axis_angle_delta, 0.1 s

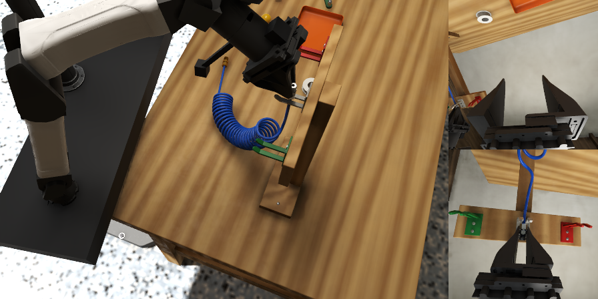R 509 -131 347, 80 -12 -59, 15 99 0, 15. L 446 286 223, 94 -25 -25, 29 95 14, 75. Camera 487 -532 890, -10 44 -89, 98 19 -2

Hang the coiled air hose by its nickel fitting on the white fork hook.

right position: 0.4 -0.1 -0.6; rotation: 0.33 -0.94 -0.11 0.2; gripper: 1.0
left position: 0.0 0.0 0.0
